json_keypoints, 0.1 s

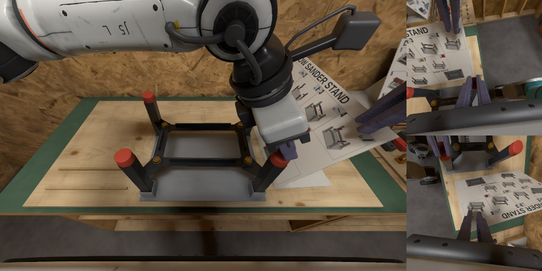R 364 -340 284, 23 -8 -97, 93 -26 24, 13. L 318 -171 255, 0 -55 -84, -100 0 0, 13. Base. Head 0 50. Camera 147 -1 504, 64 0 -77, 0 -100 0
{"right": {"points": [336.7, -330.1, 400.8, 348.5, -335.4, 280.3, 379.7, -344.2, 288.4]}, "left": {"points": [317.3, -105.8, 355.3, 301.3, -171.3, 254.7, 334.1, -171.2, 254.8]}, "base": [0.0, 0.0, 0.000], "head": [0.001, 0.873]}

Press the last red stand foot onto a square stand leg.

{"right": {"points": [336.7, -329.7, 402.3, 330.0, -329.7, 277.0, 398.4, -349.1, 294.8]}, "left": {"points": [315.1, -69.7, 373.1, 279.4, -136.3, 273.0, 352.2, -136.1, 273.4]}, "base": [0.1, -0.2, 0.000]}
